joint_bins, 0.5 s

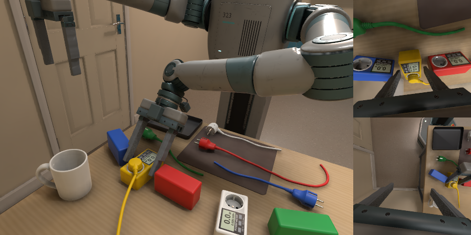R joints 106 42 -95 87 -78 96 -135, 662 -290 250, 0 0 -100, 0 100 0, 128. L joints 87 14 -107 110 -138 83 -73, 649 -7 42, 62 2 -78, -4 100 -1, 78. Torso joints 660. Camera 956 313 434, -72 -50 -49, -59 80 5

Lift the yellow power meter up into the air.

127 126 128 124 128 128 126 255 126 128 126 124 127 125 127 100 127
